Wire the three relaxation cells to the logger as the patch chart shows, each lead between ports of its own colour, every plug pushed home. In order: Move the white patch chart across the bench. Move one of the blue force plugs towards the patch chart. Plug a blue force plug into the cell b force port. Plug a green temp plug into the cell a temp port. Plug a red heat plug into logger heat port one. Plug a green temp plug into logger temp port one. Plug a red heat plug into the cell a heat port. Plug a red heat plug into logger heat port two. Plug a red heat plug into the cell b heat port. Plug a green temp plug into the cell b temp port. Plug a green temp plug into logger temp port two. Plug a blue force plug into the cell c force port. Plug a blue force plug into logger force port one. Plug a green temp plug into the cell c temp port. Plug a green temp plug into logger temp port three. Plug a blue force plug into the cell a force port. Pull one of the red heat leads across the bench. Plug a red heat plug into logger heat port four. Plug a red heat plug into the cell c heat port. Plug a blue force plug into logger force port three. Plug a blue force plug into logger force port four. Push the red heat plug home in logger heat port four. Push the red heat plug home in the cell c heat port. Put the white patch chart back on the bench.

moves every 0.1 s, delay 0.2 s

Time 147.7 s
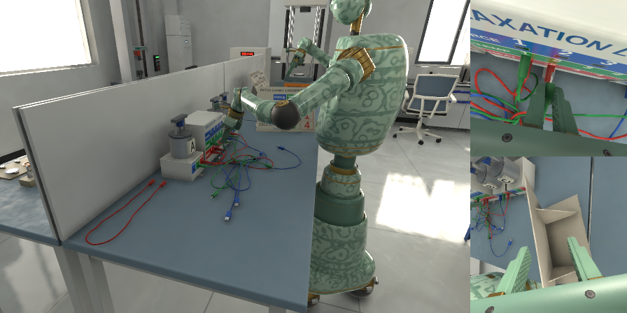C523 R584541680450575457501550587050e667538677 L489598529463592512531500595011e542547458

L495500502
L496500502
L497499501
L497499500
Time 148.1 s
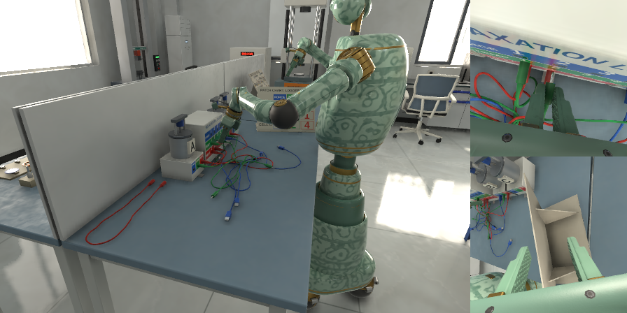C523 R584541680450575457501550587050e667538677 L487598530463592511530501595011e541547459

L497500500
L498500501
hold
hold
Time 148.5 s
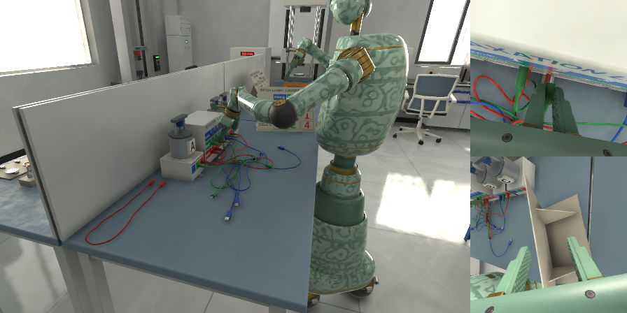C523 R584541680450575457501550587050e667538677 L486598530463592511530501595011e541547460

L498500500
L497500501
L495500501
L493500502
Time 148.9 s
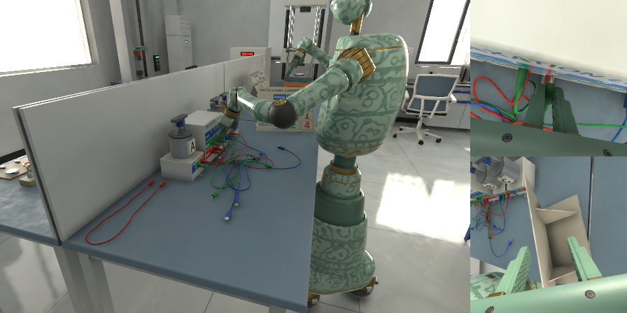C523 R584541680450575457501550587050e667538677 L486598530463592511530501595011e541547461

L491500502
L491500502
L490500503
L490500503
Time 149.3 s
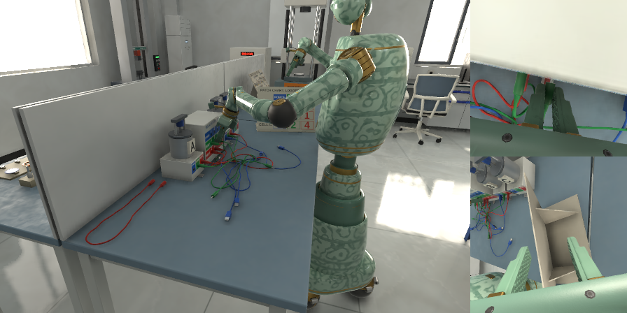C523 R584541680450575457501550587050e667538677 L484598531464593510530501595011e540547462

hold
hold
L498500500
L501500499
L502500499
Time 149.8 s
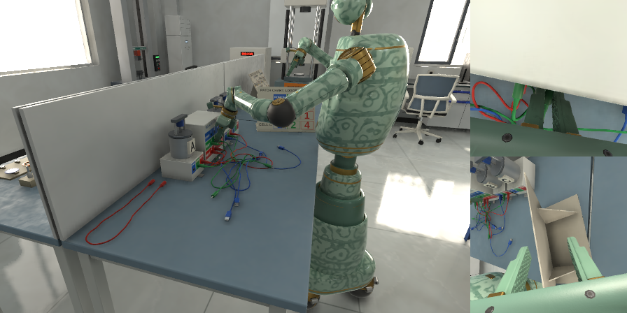C523 R585541680450575458501550587050e667538677 L483598531464593510530501595011e540547463

hold
hold
L502500500500500500519
hold
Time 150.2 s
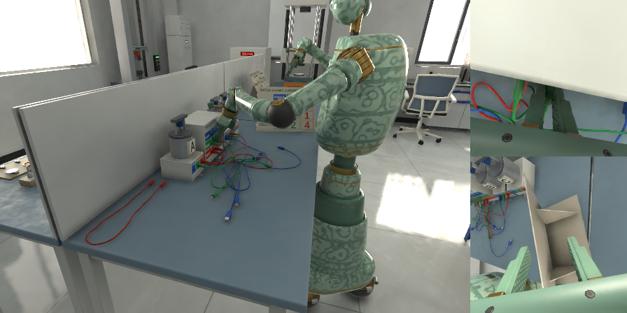C523 R584541680450575457501550587050e667538677 L483598531463592511530501595011e540547462

L501499499
hold
L501498499
L502495499
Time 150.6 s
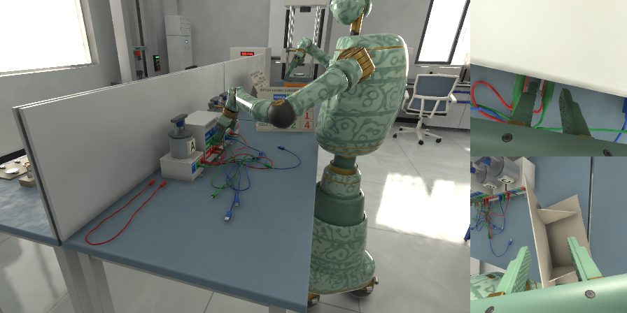C523 R584541680450575457501550587050e667538677 L484598531463592511530501595030e540547462

L505489498
L509483497500501499500
L512481497500505499500
L513483498500509499500
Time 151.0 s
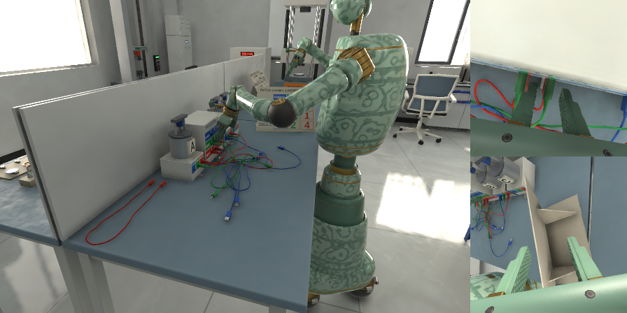C523 R584541680450575457501550587050e667538677 L485596530463592511530501595030e540546461

L513488499500515499500
L512495499499520499500
L512500500499524499500
L512502500499526499500
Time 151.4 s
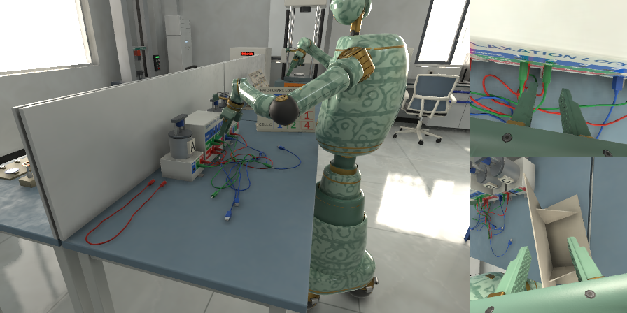C523 R584541680450575457501550587050e667538677 L490589529466593516543501590030e541543456

L513503500499527499500
L512503499499526499500
L512503499499526499500
L512503499499527499500
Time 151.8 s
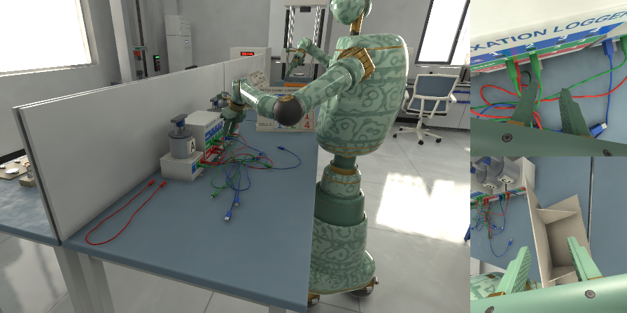C523 R584541680450575457501550587050e667538677 L495590529475593525573501568030e544543452

L513503499499527499500
L512503499498527499500
L512503499498527500500
L512503499498526500500
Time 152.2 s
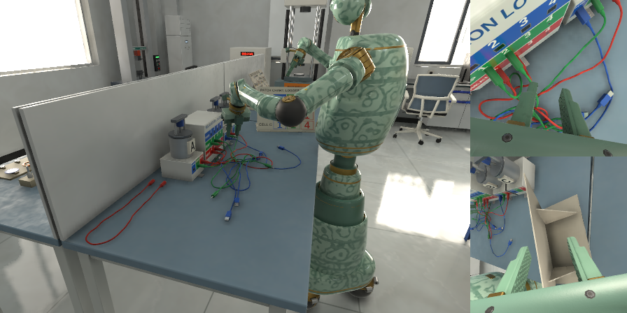C523 R584541680450575457501550587050e667538677 L500591529488594531594501534030e545543450

L512503498498526500500
L512502497498527500500
L512503497499527500500
L512503497499526501500
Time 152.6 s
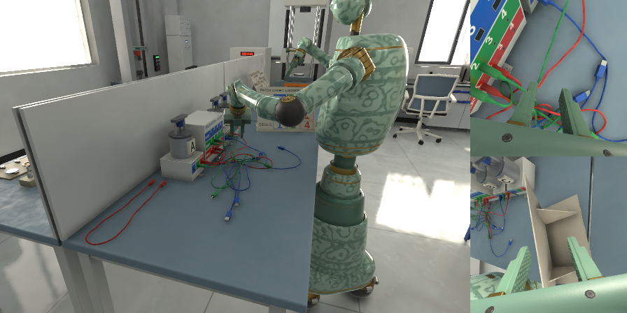C523 R584541680450575457501550587050e667538677 L506592529501595531600500495030e544543451

L512503497498526501500
L512503497498527501500
L512503497498526501500
L511503497498526501500
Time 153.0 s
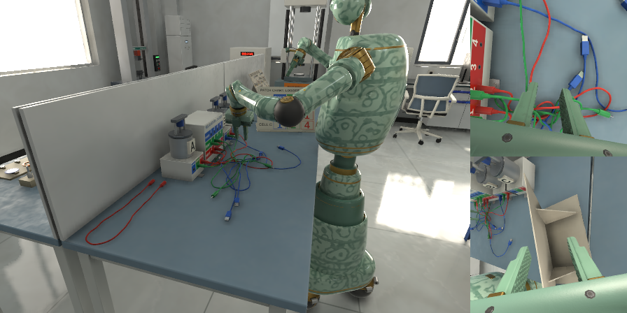C523 R584541680450575457501550587050e667538677 L511594527512596526590501456030e544543452

L511503497499527501500
L511503496499527501500
L511503496499526502500
L510503497499526502500
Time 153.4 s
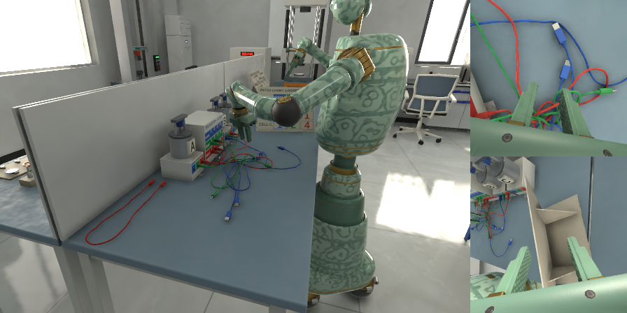C523 R584541680450575457501550587050e667538677 L516595526520596517565500424030e542544455

L510503497499526502500
L510502496499526502500
L510504496499525502500
L509506497500524501500
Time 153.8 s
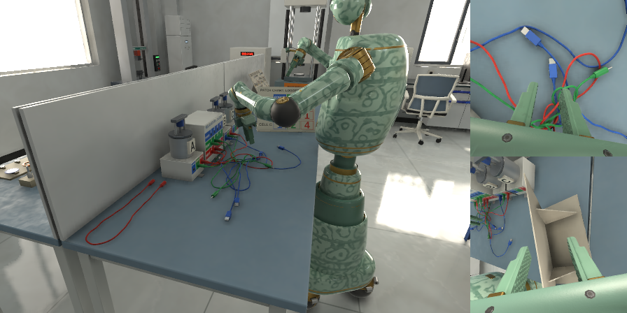C523 R584541680450575457501550587050e667538677 L520597525522597508530501405030e542545456

L507508498500520501500
L505510498500514501500
L504510499500509501500
L502508499
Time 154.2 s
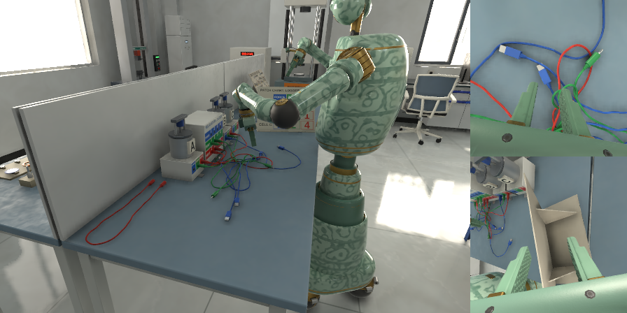C523 R584541680450575457501550587050e667538677 L524599524522598499495501400030e542547458

L501506500
hold
hold
hold
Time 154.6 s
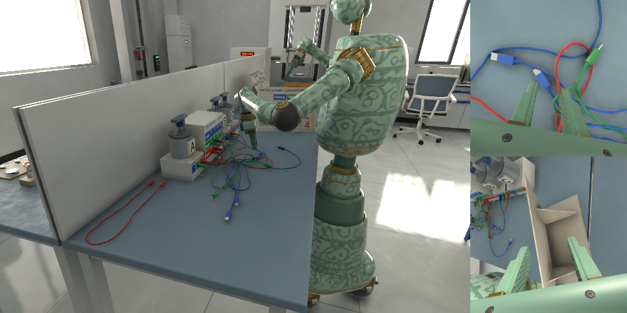C523 R584541680450575457501550587050e667538677 L525603523521598498487500401030e543549458

hold
L500500500500498500489
L500502500500494500500
L501504500500489500500
L501505501500485500500
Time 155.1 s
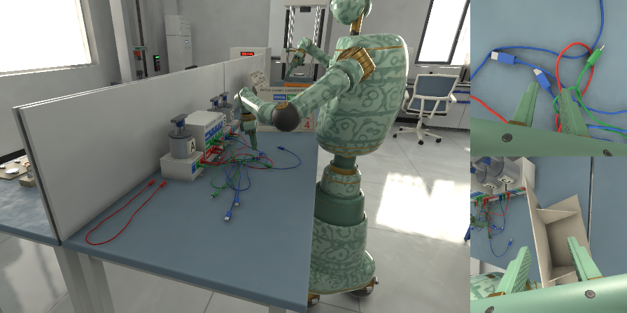C523 R584541680450575457501550587050e667538677 L525603523521598498489500401019e543549458

L501506502500483501500
L501507501500482501500
L501507501500482501500
L501507501499482501500
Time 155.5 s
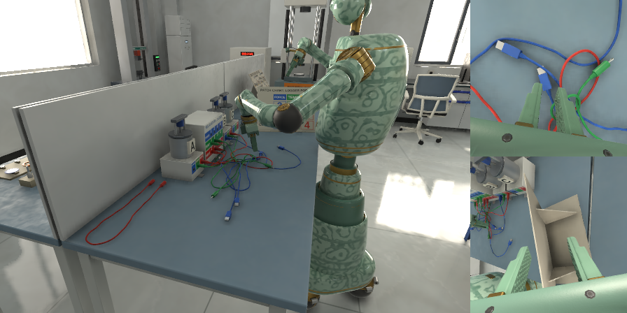C523 R584541680450575457501550587050e667538677 L525606524520598503512500401019e544550457

L502507501499482500500e505506497
L501507502500482500500
L501507502500482501500
L501507501500484501500
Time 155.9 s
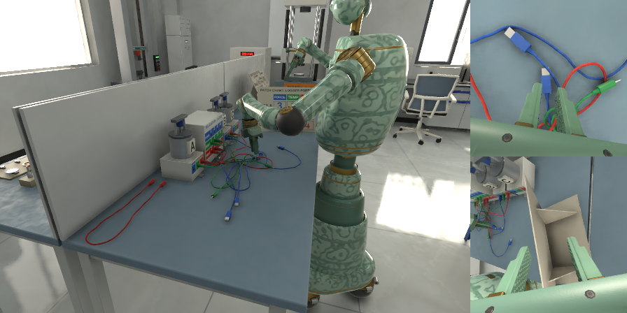C523 R584541680450575457501550587050e667538677 L526609524518598507539499408019e546552455

L501510500500488500500
L500512500500492500500
L500512501
L500511500
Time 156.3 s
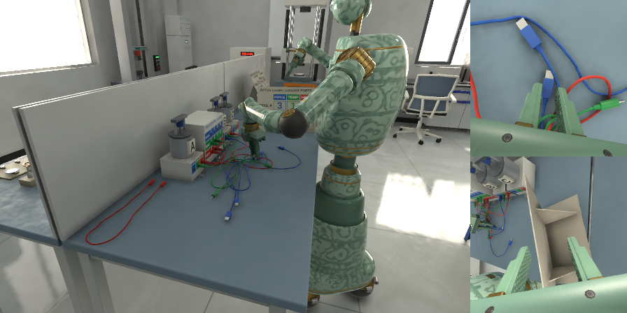C523 R584541680450575457501550587050e667538677 L526613525515598510557499418019e548553454

L501508500
L500504500
hold
hold
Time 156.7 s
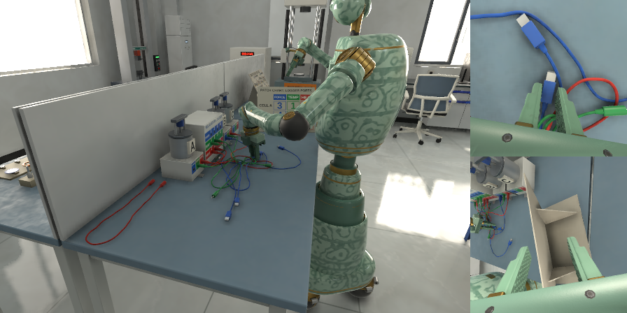C523 R584541680450575457501550587050e667538677 L526617525515598510559500419019e550555455

hold
hold
L500500500500500500481
L500500501
hold
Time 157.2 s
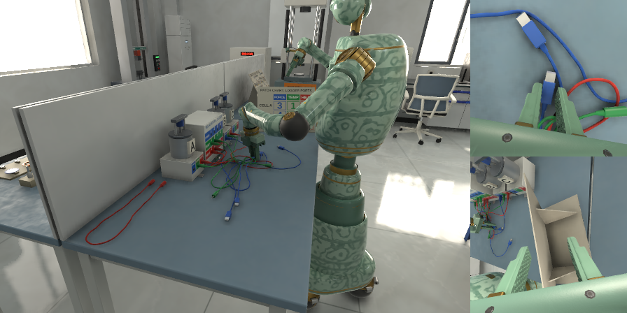C523 R584541680450575457501550587050e667538677 L526617525515598510559500419020e550556455

hold
L500500500
hold
hold
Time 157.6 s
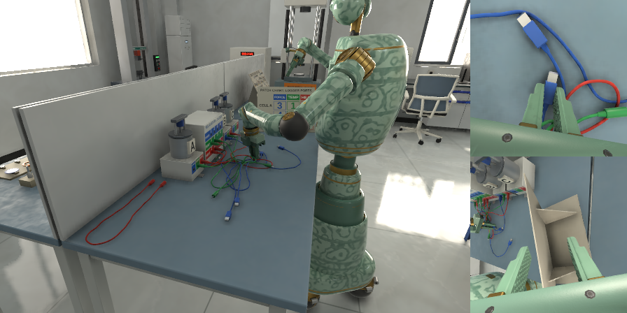C523 R584541680450575457501550587050e667538677 L526617525515598510559499419014e549556455

hold
L501498501
L503496502
L505490503
L505484503
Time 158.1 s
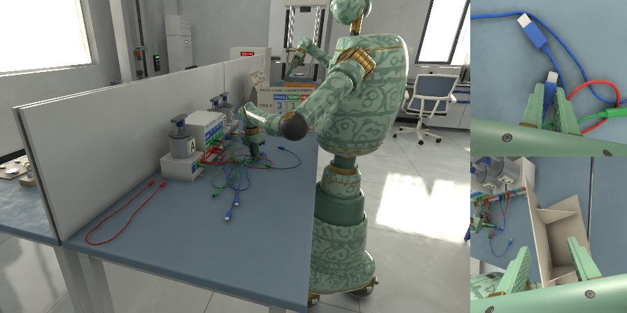C523 R584541680450575457501550587050e667538677 L526617526515598510559500419014e549556455

L504478504500499500500
L503475506500497500500
L501477510500492499500
L500483514500487499500
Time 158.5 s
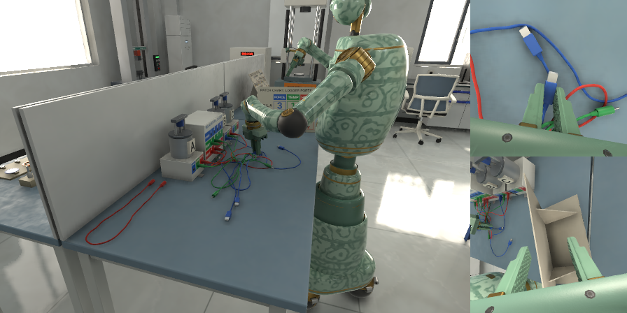C523 R584541680450575457501550587050e667538677 L528609527514598511560500420014e548553455

L499489521501481499500
L499494525502476498500
L498497527502474499500
L497498528502474499500
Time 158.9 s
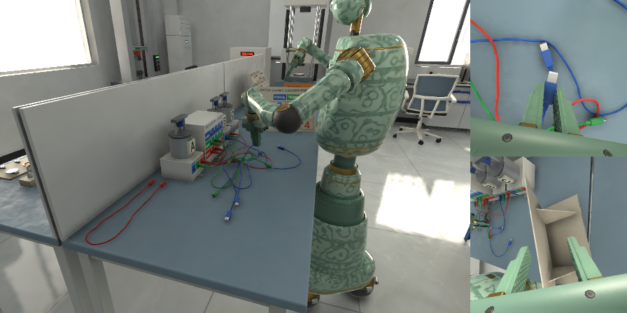C523 R584541680450575457501550587050e667538677 L527603535513598515577500436014e544550458

L497498528502474499500e497508519
L498498528502474499500
L498498528502474500500
L497498528502474500500
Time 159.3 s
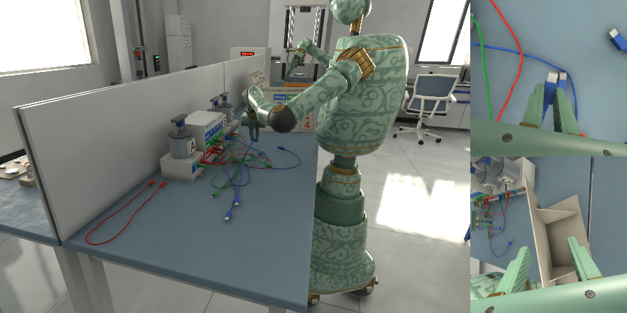C523 R584541680450575458501550587050e667538677 L526602547507597521596499471014e542553465

L497498527502474500500
L497498527502473500500
L497498527502473500500
L497498527502473501500
